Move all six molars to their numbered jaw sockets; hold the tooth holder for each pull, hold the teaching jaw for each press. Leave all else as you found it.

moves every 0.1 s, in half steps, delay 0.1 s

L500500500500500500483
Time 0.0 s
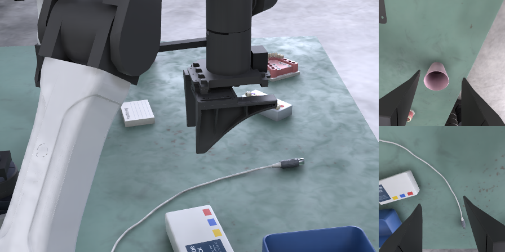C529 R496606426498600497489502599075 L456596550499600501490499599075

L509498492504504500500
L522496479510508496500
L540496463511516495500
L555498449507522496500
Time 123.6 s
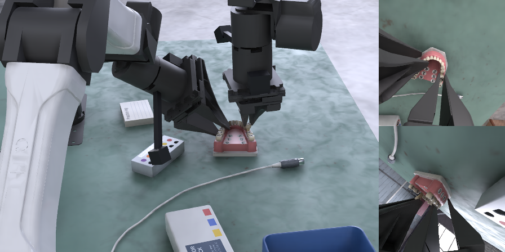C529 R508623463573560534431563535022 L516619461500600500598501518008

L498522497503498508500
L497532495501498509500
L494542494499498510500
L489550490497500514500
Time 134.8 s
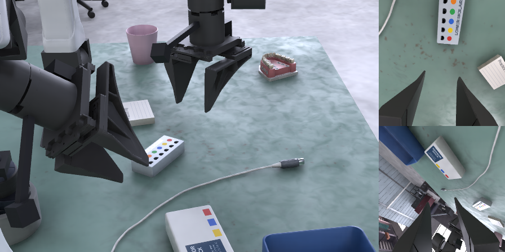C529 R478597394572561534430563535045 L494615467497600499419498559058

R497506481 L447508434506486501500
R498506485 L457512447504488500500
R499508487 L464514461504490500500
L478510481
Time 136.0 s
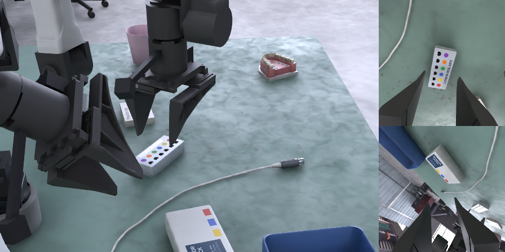C529 R477599391572561534430563535045 L481619450495600501413495548058

L497534499
L497534499
L498528501
L498522501
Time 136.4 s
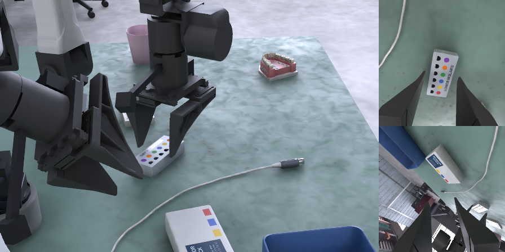C529 R477599391572561534430563535045 L481625450495600501413495549058

hold
hold
hold
L497506502499500503460
L497506502499500503460
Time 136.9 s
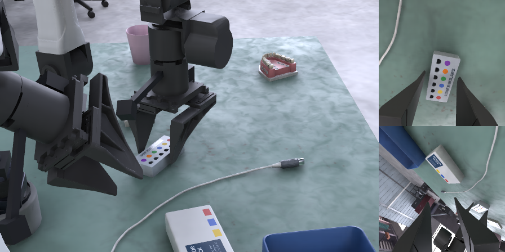C529 R477599391572561534430563535045 L481627450495600501413495549058

L498504501501500502460
L498504501
hold
hold
L498504501500500500460
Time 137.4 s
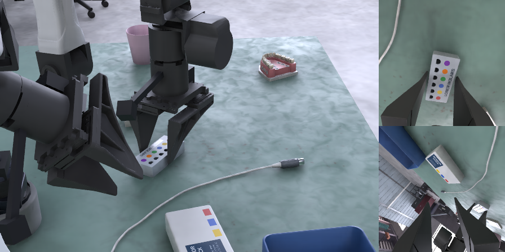C529 R477599391572561534430563535045 L481627450494600501413495549040

L498504501500500500490
L498504501500500500490
L498504501500500500490
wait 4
L498492501
L498480501
L499466498
L508456497498502497500
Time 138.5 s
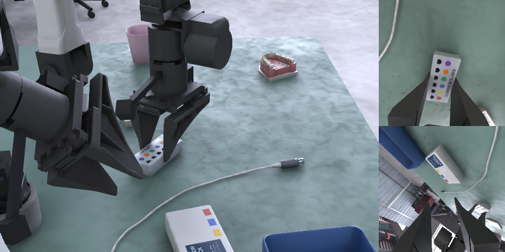C529 R477599391572561534430563535045 L480626450493600501413493549039

L520460506497512495500
L533470519498528497500
L546476532496544498500
L554482541496556500500
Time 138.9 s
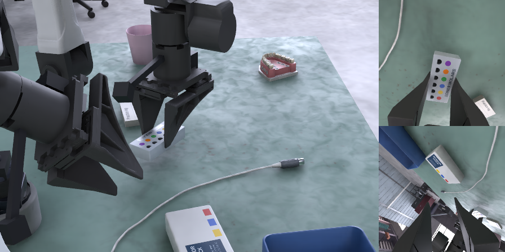C529 R477599391572561534430563535045 L482620452494600501418494557039

L562486550496568500500
L571490560496578500500
L577492565494586502500
L581496569494590502500
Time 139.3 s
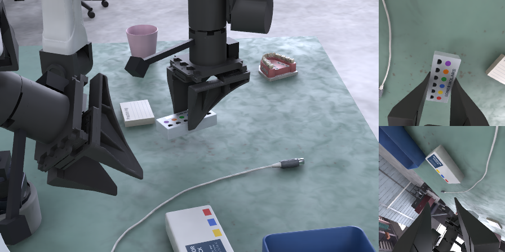C529 R477599391572561534430563535045 L494618461494600501450496587039

L584496573494592502500
L581496572493592500500
L577498570493588500500
L573502567494584502500
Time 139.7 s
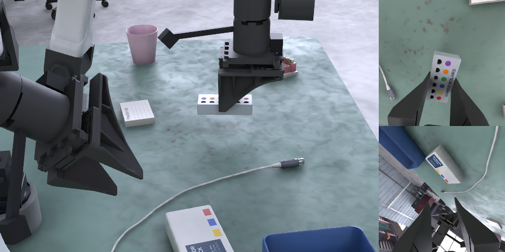C529 R477599391572561534430563535045 L509617475494600500510500600039

L566504560496576500500
L556506552496568500500
L548510543497554499500
L540518534497540499500
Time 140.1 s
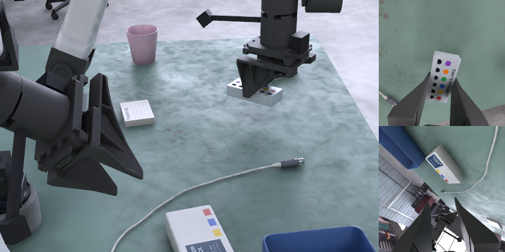C529 R477599391572561534430563535045 L522617487495600500559503581039

L523524521498524501500
L506526510
L500518504
hold
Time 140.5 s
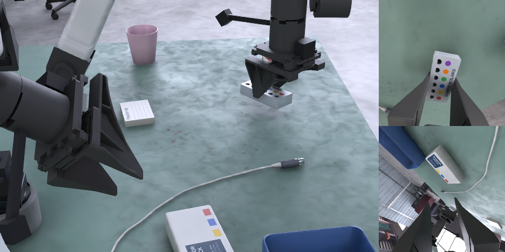C529 R477599391572561534430563535045 L527621491495600500573504568039

hold
hold
L497518502
L496530500501498502500
L496534500
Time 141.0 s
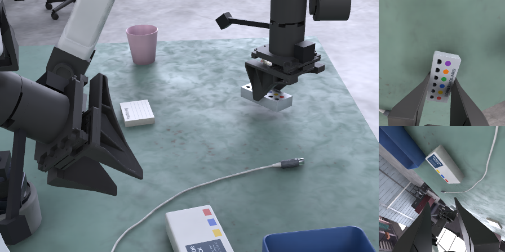C529 R477599391572561534430563535045 L527623491495600500573504568039

L497530502
L498524504502500499500
L498516504502500499515
L499506503
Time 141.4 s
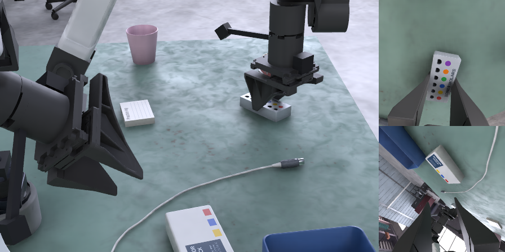C529 R477599391572561534430563535045 L526627491495600500573504568039

L503492501499500498500
L501482502
L506470501
L507452500
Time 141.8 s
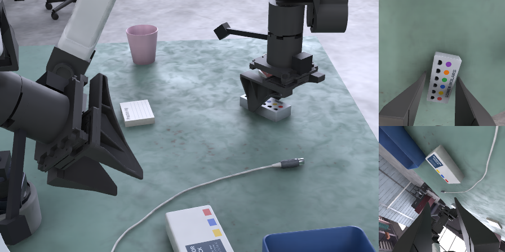C529 R477599391572561534430563535045 L526627491495600501573503568054

L509434499
L506414498499500491500
L504400500498500489500
L500410500498500489500
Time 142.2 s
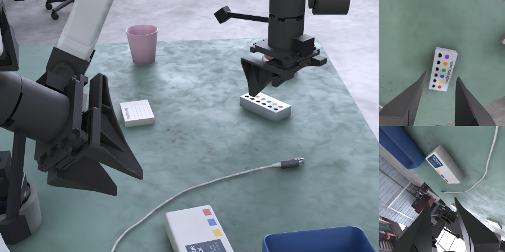C529 R477599391572561534430563535045 L526617491496600501573503568054

L499432498498502489500
L498460501
hold
hold
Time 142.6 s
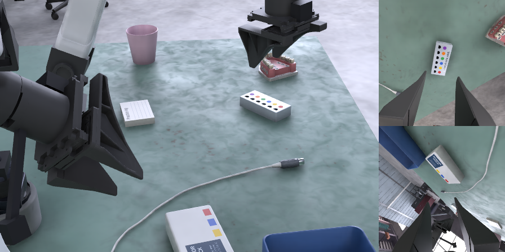C529 R477599390572561534430563535045 L526605491501600500573499568054

hold
hold
hold
hold
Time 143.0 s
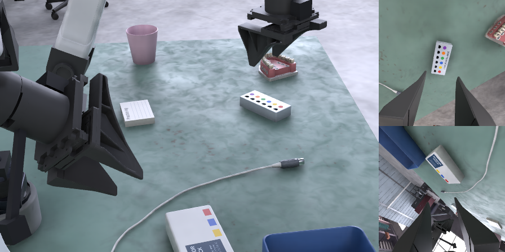C529 R477599390572561534430563535045 L526605491501600500573499568054

hold
hold
hold
hold
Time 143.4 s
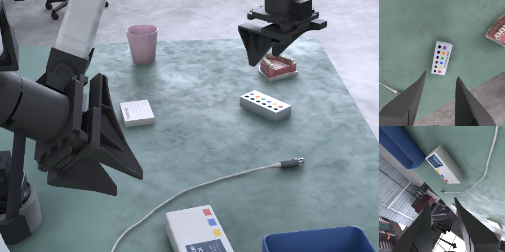C529 R477599390572561534430563535045 L526605491501600500573499568054

done
